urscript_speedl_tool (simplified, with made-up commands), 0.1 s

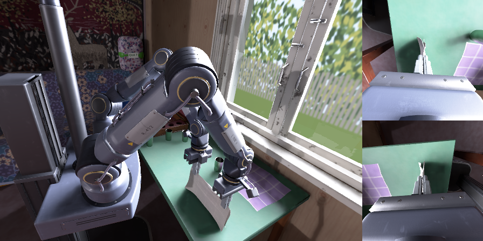R 193 547 447, -1 100 0, -86 -1 -50, 2. L 99 547 608, 0 100 0, 87 0 50, 2. Base. Camera 669, 3 45 89, 100 -6 0

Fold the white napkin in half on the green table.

right: speedl(in_tool([0.000, 0.000, 0.000, 0.00, 0.00, 0.00]), a=5)
right: rq_move(255)
left: speedl(in_tool([0.000, 0.000, 0.000, 0.00, 0.00, 0.00]), a=5)
left: rq_move(255)
set_base([0.000, 0.000, 0.00])
